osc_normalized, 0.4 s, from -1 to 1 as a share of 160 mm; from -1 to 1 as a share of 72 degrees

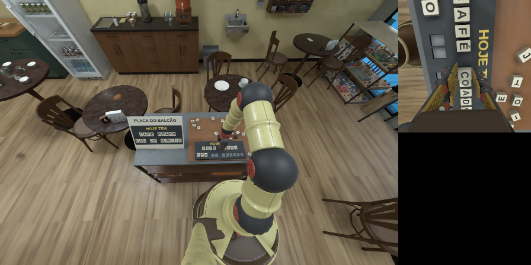R 497 -5 73, 1 0 -100, 100 -1 1, 30. Base. Head -2 59. Camera 47 190 1068, 51 -1 -86, -3 -100 0

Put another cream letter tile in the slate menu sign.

[-0.004, -0.002, -0.110, 0.000, 0.000, 0.000, 0.61, 0.000, 0.000, 0.000, 0.000, 0.000]
